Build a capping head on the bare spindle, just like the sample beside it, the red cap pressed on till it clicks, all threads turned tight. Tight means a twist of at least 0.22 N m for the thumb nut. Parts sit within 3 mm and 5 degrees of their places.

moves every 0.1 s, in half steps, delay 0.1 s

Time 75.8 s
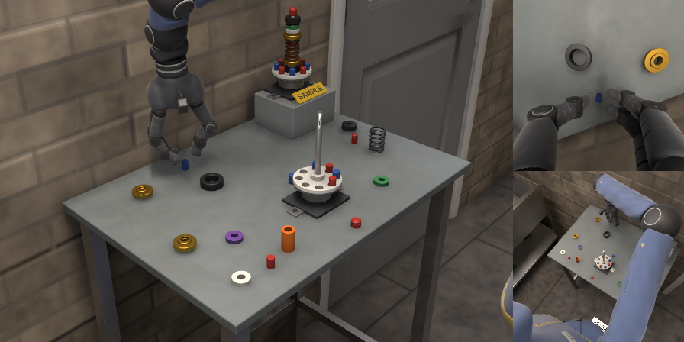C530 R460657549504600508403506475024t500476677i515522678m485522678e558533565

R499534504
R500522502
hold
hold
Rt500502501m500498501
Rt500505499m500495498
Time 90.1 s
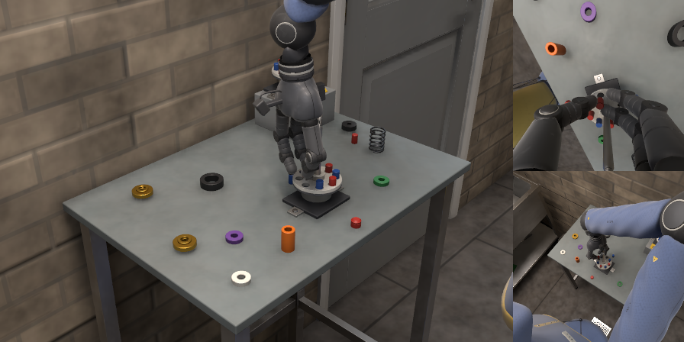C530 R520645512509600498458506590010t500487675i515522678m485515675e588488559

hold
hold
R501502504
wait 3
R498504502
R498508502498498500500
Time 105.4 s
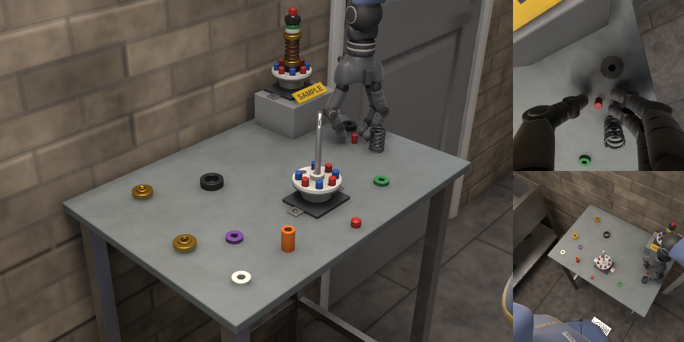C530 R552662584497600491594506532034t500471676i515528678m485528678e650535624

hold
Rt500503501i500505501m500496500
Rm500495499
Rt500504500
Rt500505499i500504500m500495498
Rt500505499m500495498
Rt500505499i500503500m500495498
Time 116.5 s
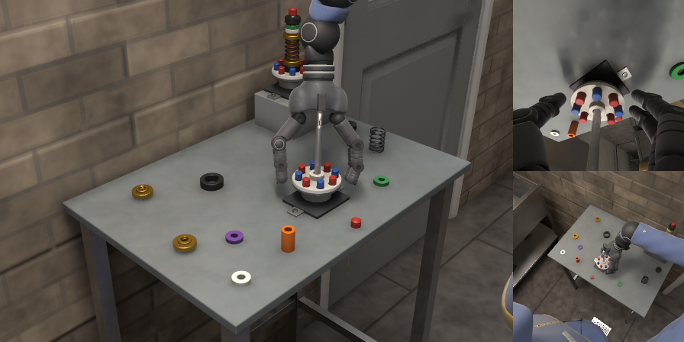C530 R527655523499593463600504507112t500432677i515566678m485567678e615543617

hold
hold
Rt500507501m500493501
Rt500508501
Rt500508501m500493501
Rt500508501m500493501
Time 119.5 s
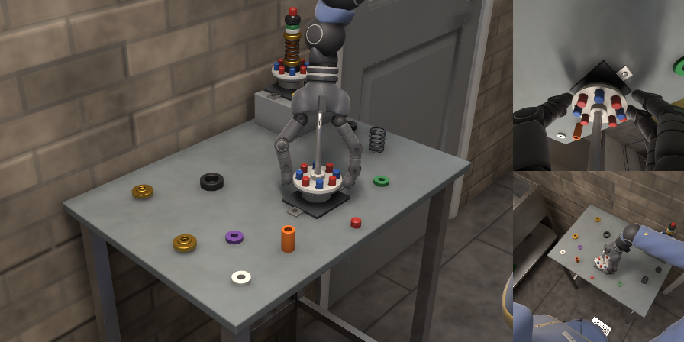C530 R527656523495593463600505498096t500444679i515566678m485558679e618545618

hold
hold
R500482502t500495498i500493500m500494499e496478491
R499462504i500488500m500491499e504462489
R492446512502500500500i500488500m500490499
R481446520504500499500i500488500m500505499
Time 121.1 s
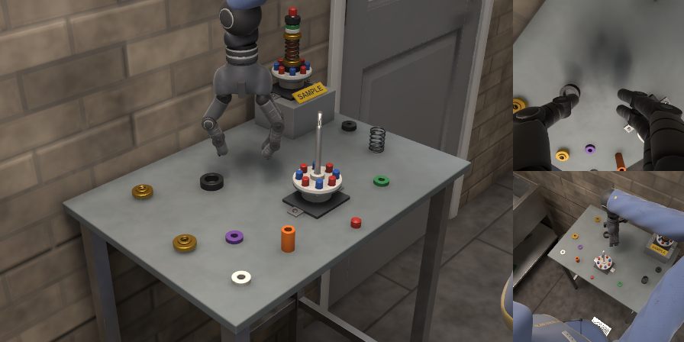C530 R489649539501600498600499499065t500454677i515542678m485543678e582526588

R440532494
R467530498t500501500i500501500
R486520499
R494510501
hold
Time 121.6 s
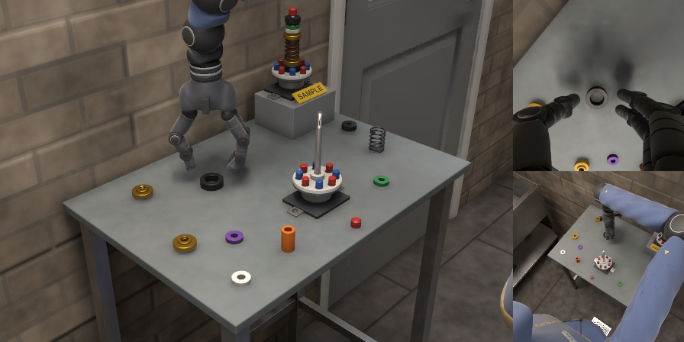C530 R475655537501600499600499499062t500457677i515541678m485541678e570531579

R498504502
hold
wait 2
R500520502
R500536502
R498540502502500498500
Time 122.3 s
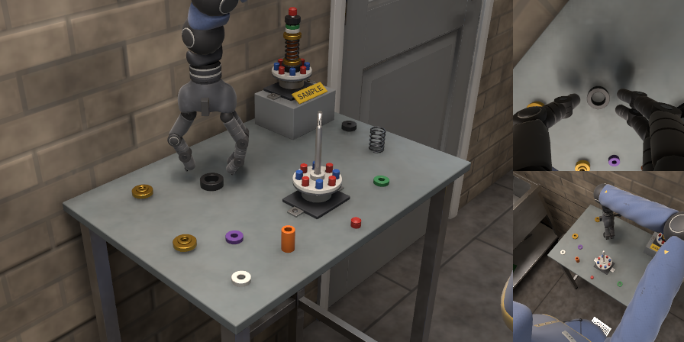C530 R475657537500600500600500499062t500457677i515541678m485541678e570532579

R498532502
R500522502500500500500
hold
hold
hold
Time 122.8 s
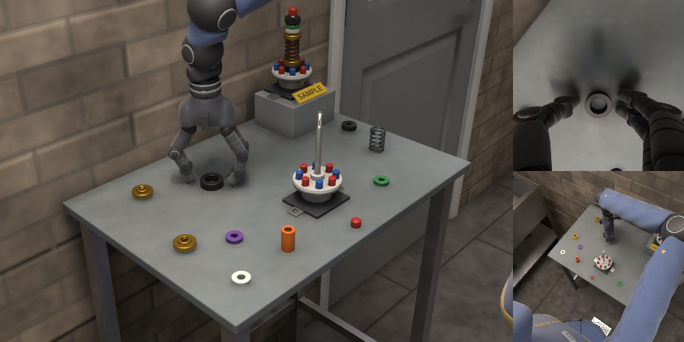C530 R475663537501600500600499499062t500457677i515541678m485541678e568536579

Rt500506500m500495500
Rt500504501m500497501
Rt500503502
Rt500503502m500497501
Rm500496501
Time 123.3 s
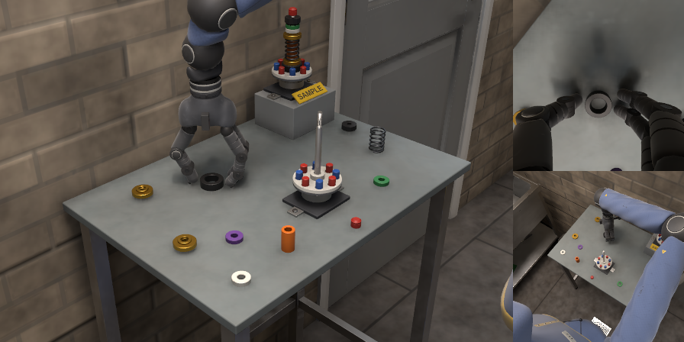C530 R475663537501600500600499499057t500461678i515541678m485539679e568535579

Rt500505501
Rt500505500m500496500
Rm500495500
Rm500495500
Rm500495500
Rm500495500
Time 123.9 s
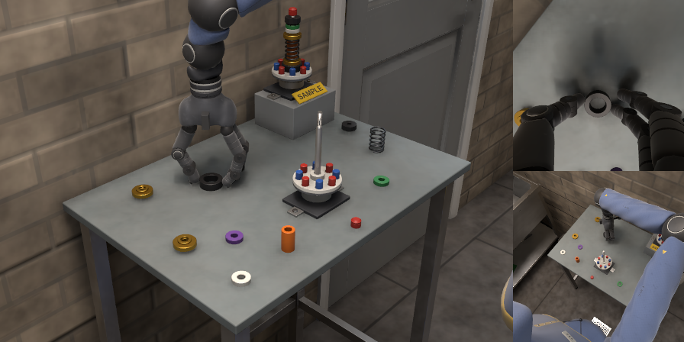C530 R475663537500600500600500499050t500464679i515541678m485532680e568535579

Rm500494499
Rm500494499
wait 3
Rm500496499
R500504502
R500488502t500502500
R500468502
R508440501t500503500
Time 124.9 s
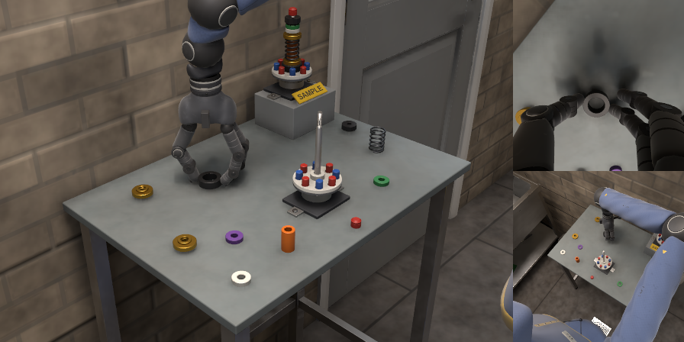C530 R475661537501600500600499499049t500464679i515541678m485529680e568535579

R517424495
R533414490t500504500e531434490
R550416485m501496499
R561420479500502498500m501496499
R567424478500504498500
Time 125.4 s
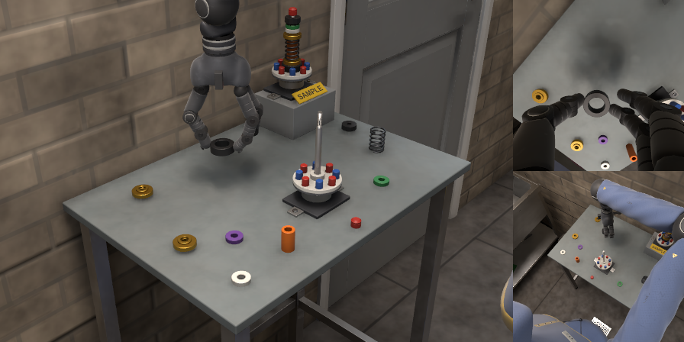C530 R484639534500600500600500499048t500464680i515541678m485529680e577521580

R571428475500506498500
R573430475498508498500
R576436472498508498500e549450503
R580440471500508498500e548446497
R583448467500508498500e554430482
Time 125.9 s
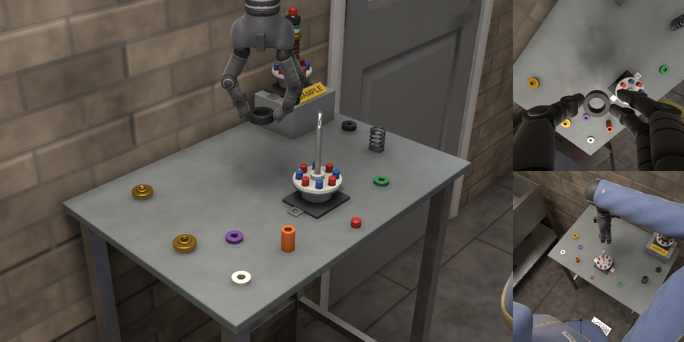C530 R504619526500600500600500493048t500464680i515541678m485529680e592508585

R585456466497508496500e556432482
R582466469497506496500e547454492
R570478473498504498500e532474498
R548496483
R527508491500502498500
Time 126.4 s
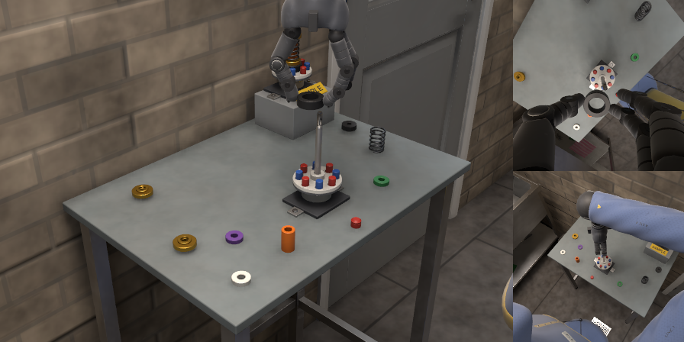C530 R524609517500600500599500487048t500464680i515541678m485529680e608495585

R512512498
hold
R500504502498500498500
hold
hold
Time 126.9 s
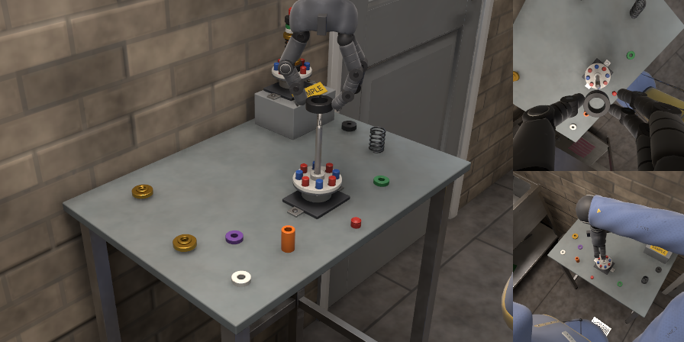C530 R527610516501600500599499487048t500464680i515541678m485529680e609496586

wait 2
R500506510
R503512526
R504516534
R504520532
R502522522
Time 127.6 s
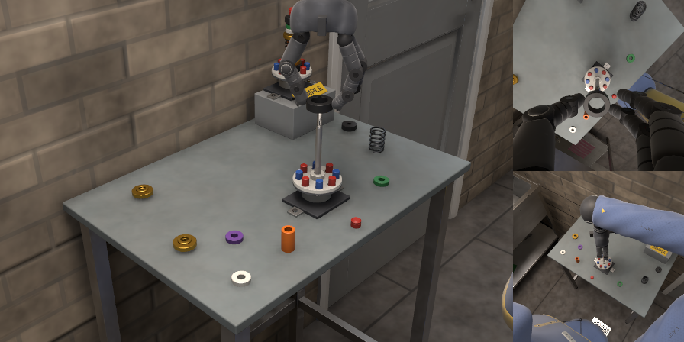C530 R527612520501600500599499487048t500464680i515541678m485529680e610497588

R500522512
R499524504
R500530502
R501540504
R501552504
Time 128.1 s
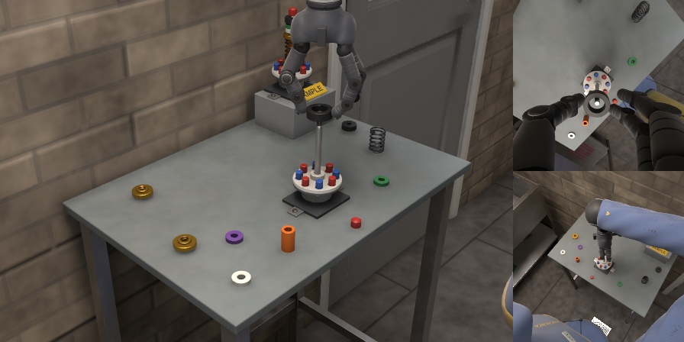C530 R528618522501600500599499487048t500464680i515541678m485529680e609501591

R500560502
R498564502
R500564502
R500564502
R501560504
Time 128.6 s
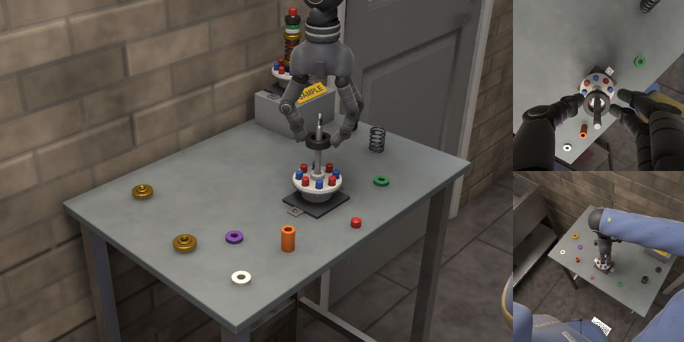C530 R528633522501600500599499486048t500464680i515541678m485529680e603510594

R501552504
R500538502
R500528502
R500518502
R499510504
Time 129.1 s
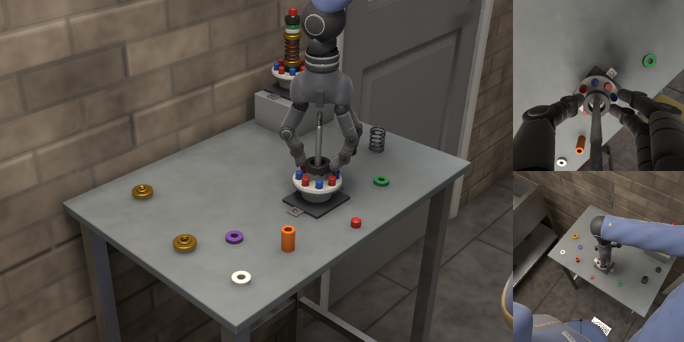C530 R528645522501600500599499486048t500464680i515541678m485529680e598518596

hold
hold
R500502502
Rt500501501i500502501m500498500
Rt500489503i500512503m500509502
Rt500467503i500530503m500528505
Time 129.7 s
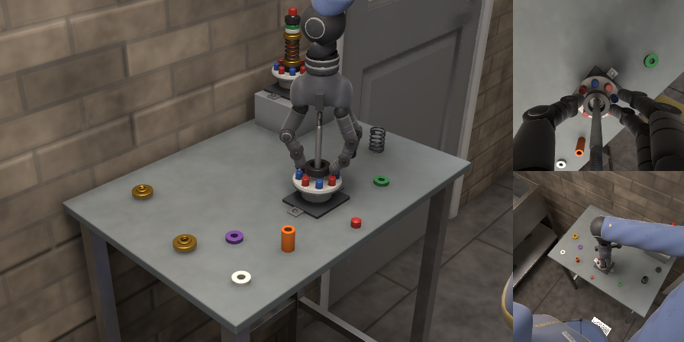C530 R528646522501600500599499486049t500464680i515542679m485529680e598519596

Rt500454499i500537501m500545503
Rt500456494i500534498m500543499
Rm500531495
Rt500487496i500513497m500522494
Rt500498499
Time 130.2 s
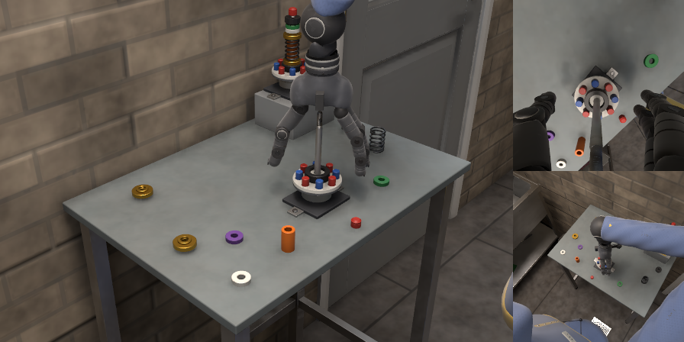C530 R528646522501600500599499486148t500412678i515585680m485579682e598519596

Rt500499500
Rt500498499
R500496502t500505499i500493499m500494499
R500478502t500511500i500489500m500489500
R496458501t500511500i500489500m500489500
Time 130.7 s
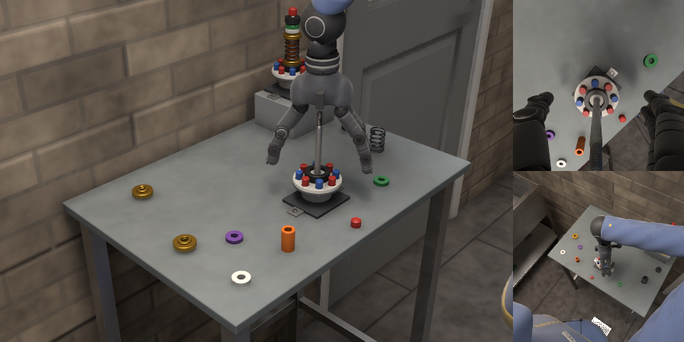C530 R528645522501600500599499486151t500412677i515586679m485586679e598518596

R487442494t500509499i500489499m500490499e503456473
R475444484t500507499i500489499m500490499e491454461
R463460474t500506500i500489500m500490500
R449482462t500506500i500488500m500488500
R432506451t500506500i500487500m500488500
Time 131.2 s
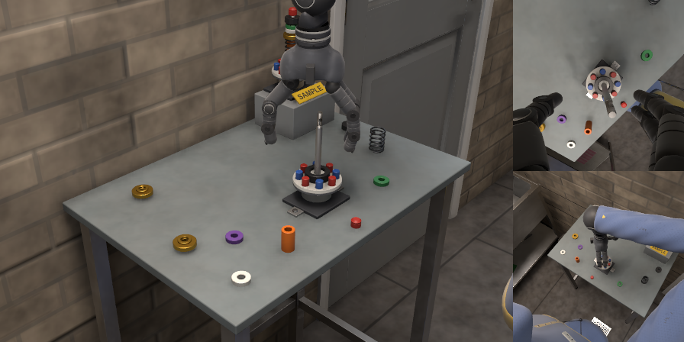C530 R522632517501600500599499486120t500426677i515568678m485569678e598510591

R422524449t500507500i500488500m500488500
R415534458t500508500i500488500m500488500e415516436
R410534473t500509500i500488500m500488500e424516436
R406534488t500509500i500488496m500488498
R403534503t500509500i500488490m500488492
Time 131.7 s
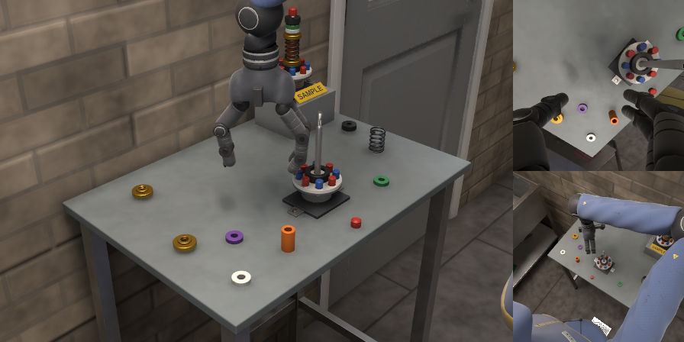C530 R499638506502600500599498487091t500438677i515550678m485551678e578514576

R403532515501500504500t500509500i500487484m500488487
R403532525t500509500i500495493m500489485
R404530531t500510497i500496493m500496493
R405530537t500512490i500498495m500497494e450526450
R405530539t500512486e452526448
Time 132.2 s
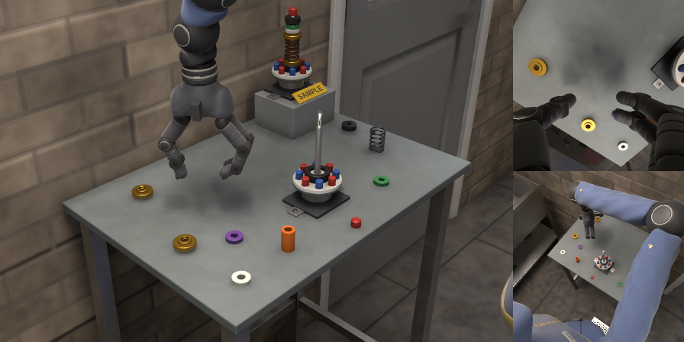C530 R473646510502600500599498487062t500452675i515536664m485535663e564523566

R406530541t500510487i500501500m500500499e452532448
R408534541t500505499i500498499m500498498e452538446
R414536540t500499500i500500499m500500499
R423536536t500501497i500500499m500501500
R442534529t500501497i500499499m500499499
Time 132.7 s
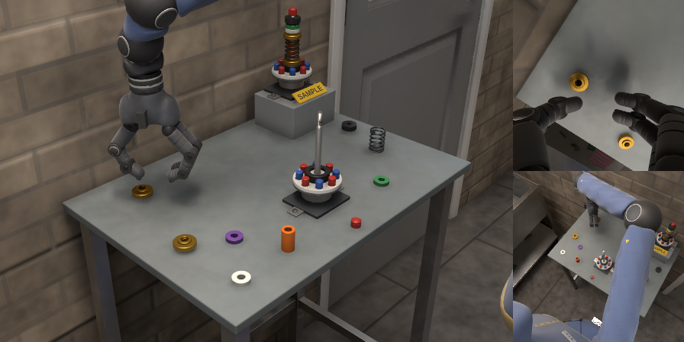C530 R449654520502600499599498487049t500462665i515534660m485533660e551533553

R463530521t500500498i500501500m500501500
R482522513t500500498
R494512509
R499506504
hold
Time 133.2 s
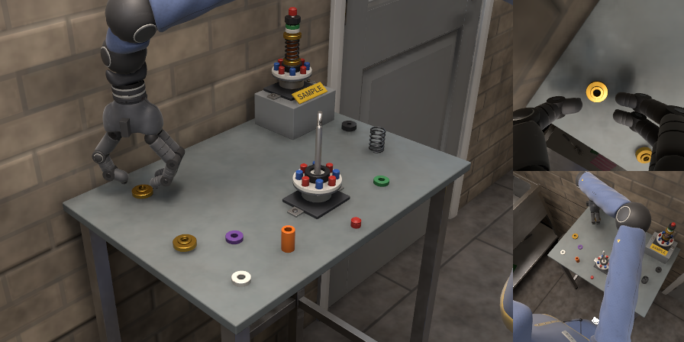C530 R442659523501600500599499487048t500464660i515535660m485534660e546540547

Rt500500499
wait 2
R498518513
R495532519
R497538515
R499534506
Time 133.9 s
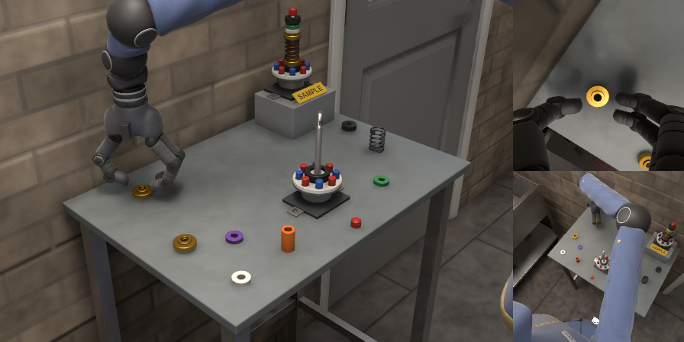C530 R441662525501600500599500487048t500464658i515535660m485534660e545542548

R501522504
hold
hold
hold
Rt500504500i500496500m500496500
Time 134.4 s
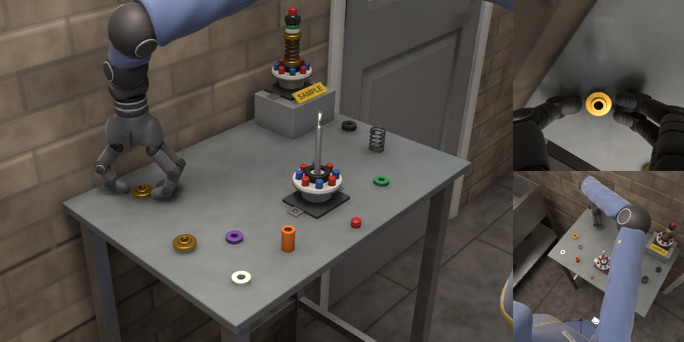C530 R441667525500600500599500487048t500464658i515535660m485534660e545545548

Rt500505500i500495500m500495500
hold
Rt500505500i500495500m500495500
Rt500505500i500495500m500495500
hold
Rt500498500i500495500m500496500
